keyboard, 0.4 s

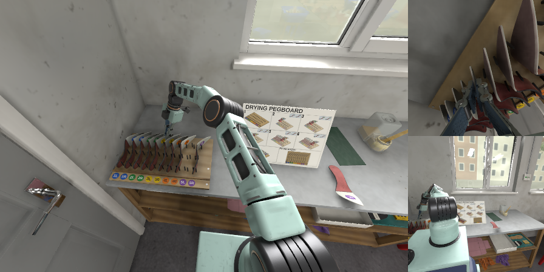R -204 686 602, -31 93 -19, 68 8 -73, 3. Base. Head 6 49. Camera 762, 0 75 66, 100 0 0

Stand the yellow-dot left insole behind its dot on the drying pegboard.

> f1 z10
